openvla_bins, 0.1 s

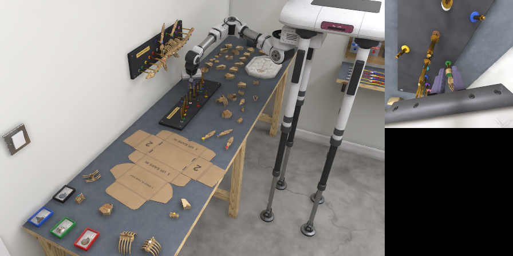R -11 -246 2010, -4 63 78, -98 12 -15, 17. Base. Camera 1062, -1 -80 -60

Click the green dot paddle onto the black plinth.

128 128 128 128 128 128 69 128 128 128
